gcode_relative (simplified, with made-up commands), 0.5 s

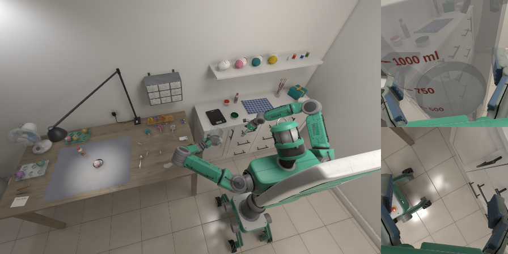R 528 -38 154, 20 37 -91, 77 -63 -9, 116. L 520 227 157, 42 -90 -7, -91 -42 0, 109. Base. Camera -277 614 1316, 63 -13 -76, -21 -98 -1

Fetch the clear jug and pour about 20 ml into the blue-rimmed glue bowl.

T1 G91 G1 X0.0 Y0.2 Z0.0
T2 G91 G1 X0.0 Y0.2 Z0.0 A0.0 B0.0 C0.0 S90.0
M100 (base) -2.1 83.5 0.0
